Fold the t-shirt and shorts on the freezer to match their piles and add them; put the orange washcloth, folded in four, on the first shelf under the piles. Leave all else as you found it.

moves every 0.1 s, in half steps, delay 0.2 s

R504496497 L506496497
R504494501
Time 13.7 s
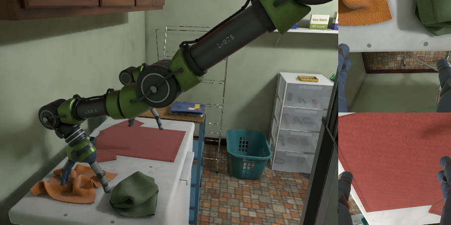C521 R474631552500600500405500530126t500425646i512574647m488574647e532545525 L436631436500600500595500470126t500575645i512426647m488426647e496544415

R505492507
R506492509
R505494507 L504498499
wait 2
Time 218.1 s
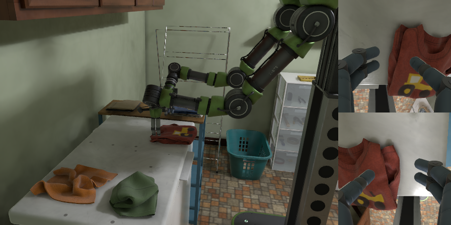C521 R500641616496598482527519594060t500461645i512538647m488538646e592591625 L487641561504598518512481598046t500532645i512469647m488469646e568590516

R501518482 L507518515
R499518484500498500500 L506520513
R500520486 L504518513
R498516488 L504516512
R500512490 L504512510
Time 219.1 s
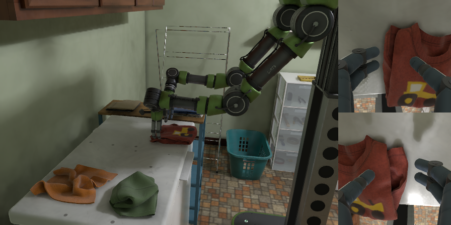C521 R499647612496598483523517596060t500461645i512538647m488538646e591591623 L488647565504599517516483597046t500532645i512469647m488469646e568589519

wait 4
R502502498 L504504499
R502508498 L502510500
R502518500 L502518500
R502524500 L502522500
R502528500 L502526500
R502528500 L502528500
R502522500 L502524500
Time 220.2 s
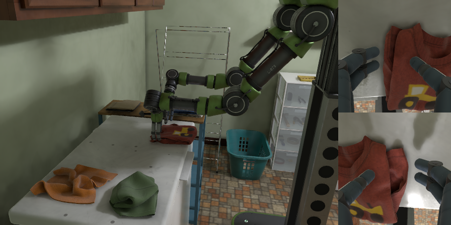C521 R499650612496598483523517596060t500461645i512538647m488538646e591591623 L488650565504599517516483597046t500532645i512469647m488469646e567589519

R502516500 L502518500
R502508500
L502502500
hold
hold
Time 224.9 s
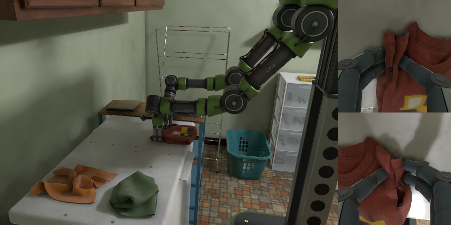C521 R498656607496599483523517596021t500481645i512519646m488518647e589590621 L489656570504599517516483597009t500512646i512486647m488486647e567588521

R499502492t500505500m500495500 L502500502t500496500i500506500m500506500
R501502492t500505500i500495500m500495500 Lt500499499i500506499m500507499
R501502492t500505500i500495500m500494500 L502502500i500507499m500504499
Rt500505500i500495500m500494500 Li500508499
Rt500505500i500495500m500493499
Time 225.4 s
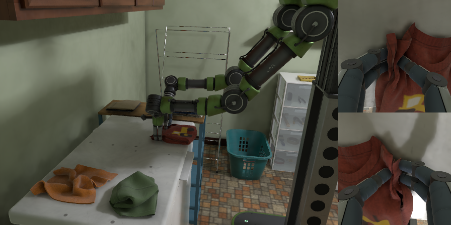C521 R498656605496598483523517596008t500488645i512513647m488513647e589590621 L489656571504599517516483597005t500512647i512490648m488489648e567588521

Rt500501500i500494500m500492499 Lt500498499i500508499
Ri500493499m500492498 Lt500496498i500504498m500504498
Rt500500499i500492499m500494498 Lt500488495i500509495m500510496
Ri500492498m500497498 Lt500481491i500514492m500515493
Ri500492498 L502502500t500478489i500517491m500517492
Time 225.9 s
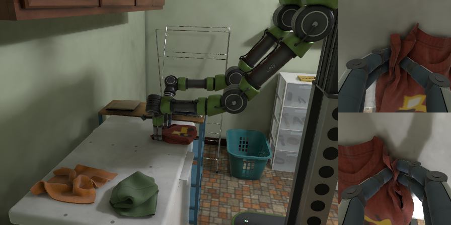C521 R498656605496598483523517596004t500488646i512509648m488509648e589590621 L489656571503599517516483597005t500514646i512493648m488490647e567588521

Rt500503499i500496498m500495498 Li500517492
Rt500511496i500491496m500490496
Rt500518492i500486493m500484493
Rt500521490i500483492m500482492
Rm500483492
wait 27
R504494499 L504494497500500502500
R506484499502502502500 L506484497503500504500
R508470499503502506500 L510470496503500506500
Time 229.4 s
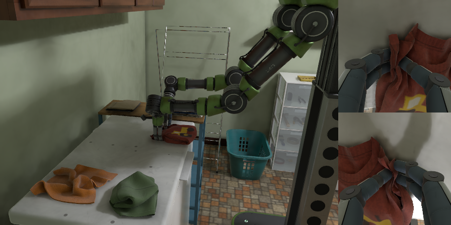C521 R498656605496598483523518596002t500488645i512507647m488507647e589590621 L489656571503599517516483597003t500512646i512493647m488492647e567588521

R510458500504502510500 L512458496504500510500
R512452500502500514500 L513452496502500514500
R514450498503500516500 L513450496503500518500
R516452497503500520500 L516450497503500520500
R516454497505500519500 L516452497505500519500
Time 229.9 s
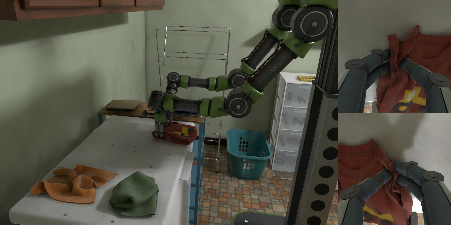C521 R499649605490598485523517596001t500489645i512507647m488507647e596594620 L491649570497598519517482597003t500512646i512493647m488492646e574593519

R514460498505500517500 L514460498505500515500
R510468496502500514500 L512470498504500513500
R506480497 L506482499
L504492499
hold
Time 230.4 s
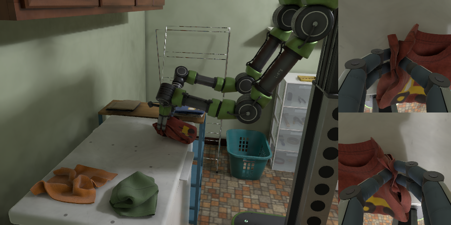C521 R501640604477597487521517596001t500488645i512507647m488507647e603598619 L493640570484596521520482596003t500512646i512493647m488492646e582598517

hold
hold
hold
hold
R506488499500500502500 L506488499
R508476499 L508474499500500502500
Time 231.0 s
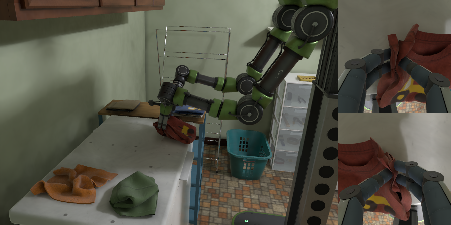C521 R501639604477596487520518596001t500488645i512507647m488507647e603598619 L493639570484596522520482596003t500512646i512493647m488492646e582598517

R512456498501498504500 L512456496501500504500
R514442498501498506500 L513442496501500506500
R516434497 L515434495501502506500
R518432497503500506500 L515432495499502506500
R516432497503500506500 L515432495501500506500
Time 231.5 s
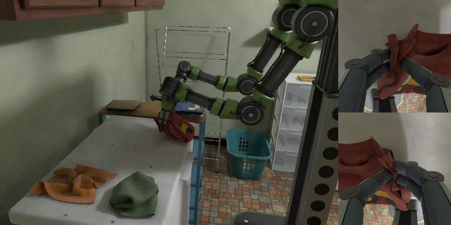C521 R503631604474596488519518597001t500488645i512507647m488507647e605599618 L495630569481596522521482596003t500512646i512493647m488492646e583598517

R514432498501500506500 L514432498501500506500
R512432498501500506500 L514432498501500506500
R512432498501500506500 L512432498
R512432498501500506500 L512432498501500504500
R512434498 L510432498501500504500
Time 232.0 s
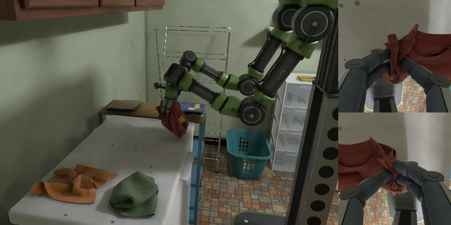C521 R506614603469594489518517597001t500488645i512507647m488507647e605599618 L498614569476595522522483596003t500512646i512493647m488492646e584599517

R510442498501500504500 L510442498501500504500
R508456499 L508456497501500504500
R506474499 L506474497
hold
hold
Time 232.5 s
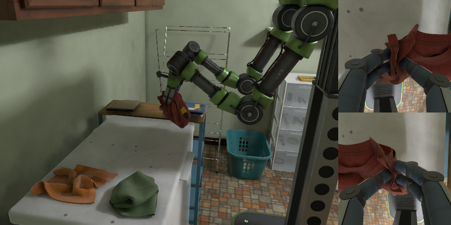C521 R507605603467594489518517597001t500488645i512507647m488507647e604598618 L499604568474594523522483596003t500512646i512493647m488492646e582598517

R502498498
hold
hold
hold
hold
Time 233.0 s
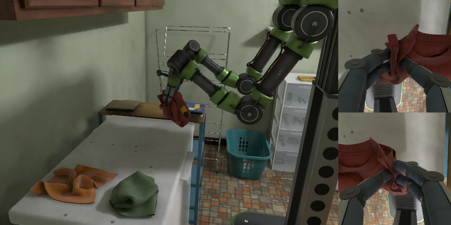C521 R507604603467594489518517597001t500488645i512507647m488507647e603598618 L499604568474594523522483596003t500512646i512493647m488492646e582598517

hold
hold
hold
hold
hold
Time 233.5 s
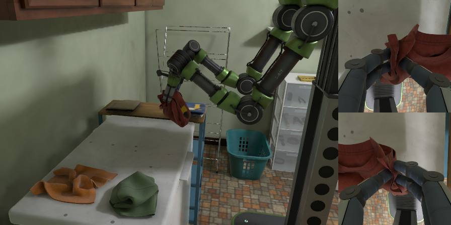C521 R507604603467594489518517597001t500488645i512507647m488507647e603598618 L499604568474594523522483596003t500512646i512493647m488492646e582598517

hold
hold
hold
hold
hold
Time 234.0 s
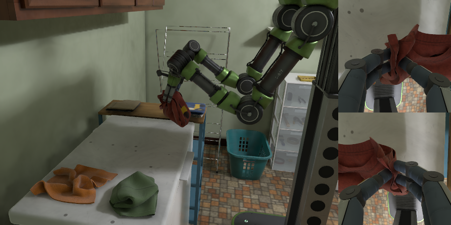C521 R507604603467594489518517597001t500488645i512507647m488507647e603598618 L499604568474594523522483596003t500512646i512493647m488492646e582598517

R512494498 L512494498
R522488496 L524490496
R539482492500500502500 L539482494
R547476488 L549478492502500500500
R547478488 L547478490
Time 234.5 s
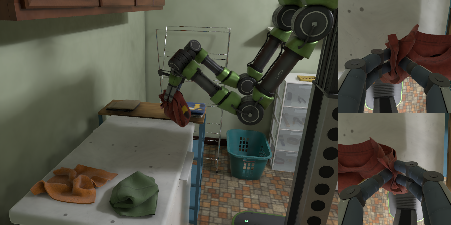C521 R510603603467594489518517597001t500488645i512507647m488507647e605599618 L502603568474594523522483596003t500512646i512493647m488492646e584598517

R537482492 L537482492
R522488496 L523490494
hold
R504498499
hold
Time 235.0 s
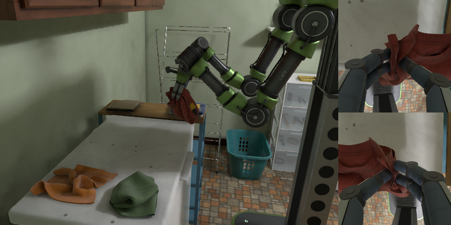C521 R517600601466594489518517597001t500488645i512507647m488507647e609601617 L509600566474594524522482596003t500512646i512493647m488492646e587600516

hold
hold
hold
hold
hold
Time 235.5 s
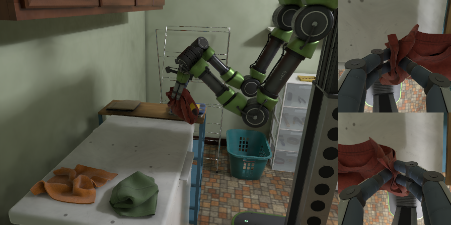C521 R517600601466594489518517597001t500488645i512507647m488507647e609601617 L509600566474594524522482596003t500512646i512493647m488492646e587600516

hold
B500498500
B500491500
B500480499
L503498506 B500469499
B500460499
B500451499
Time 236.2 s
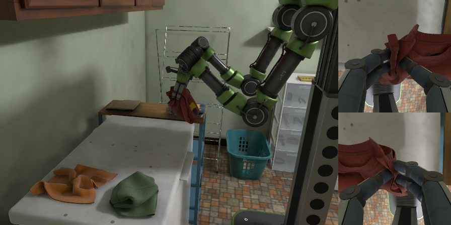C521 R518600607467594490518517597001t500488645i512507647m488507647e610601624 L510600572474594524522481596003t500512646i512493647m488492646e589600523

B499444499
B499438499
B499435498
B500432498
B500431498
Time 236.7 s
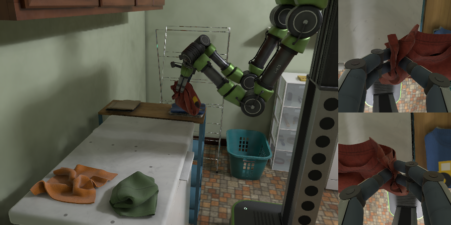C521 R526600641466594490519517597001t500488645i512507647m488507647e617601653 L517600606474594524523482596003t500512646i512493647m488492646e595600552

B500432499
B499434499
B499439499
B500444498
B500452498
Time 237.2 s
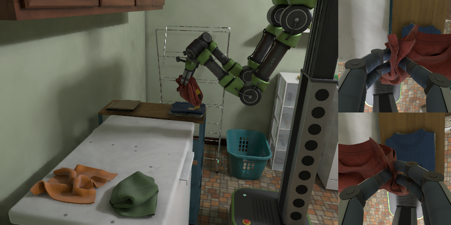C521 R532600672466594489519518597001t500488645i512507647m488507647e624601687 L523600638474594524523482596003t500512646i512493647m488492646e602600586

B500460499
B500470500
B500480500
B500491500
hold
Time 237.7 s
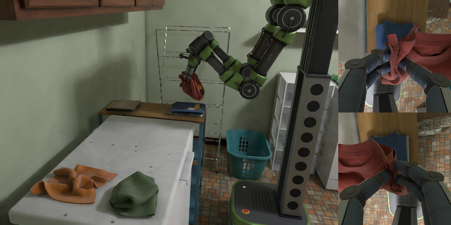C521 R536600692466594489519518596001t500488645i512507647m488507647e628601706 L528600658474594524523482596003t500512646i512493647m488492646e605600605

hold
hold
hold
hold
hold
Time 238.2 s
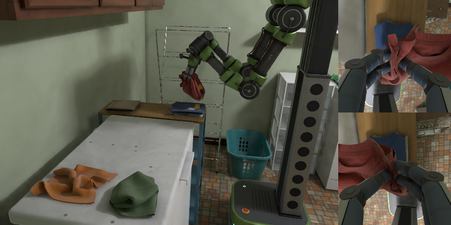C521 R536600691466594490519517597001t500488645i512507647m488507647e629601706 L527600656474594524523482596003t500512646i512493647m488492646e606600606

hold
hold
hold
hold
hold
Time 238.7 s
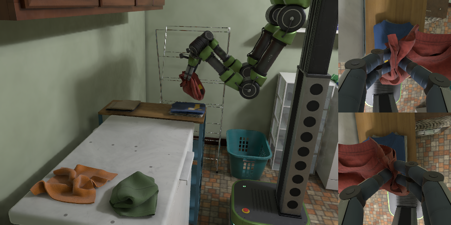C521 R536600691466594490519517597001t500488645i512507647m488507647e629601707 L528600657474594524523482596003t500512646i512493647m488492646e606600606

hold
hold
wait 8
R505504495 L505504495
R509512491 L509512491
R514524484 L514524484
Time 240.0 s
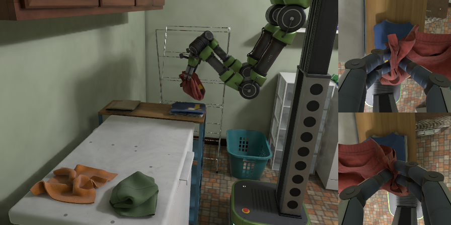C521 R536600691466594490519517597001t500488645i512507647m488507647e629601706 L528600657474594524523482596003t500512646i512493647m488492646e606600606

R515530481500498500500 L517530481500498500500
R517536479 L519536479
R515538479 L519538479
R510542486500498498500 L510540484
R503544493499500496500 L503544493497498496500
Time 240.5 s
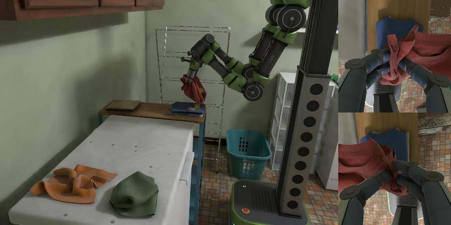C521 R539607688467594490518517597001t500488645i512507647m488507647e634603705 L531607653474594524523482596003t500512646i512493647m488492646e612603603

R496546499499500494500 L496546499
R492546501497500494500 L494546503499500494500
R487544504497500494500 L487542504499500494500
R483540505499500492500 L481540505499500492500
R477538506499500492500 L476538504499500492500
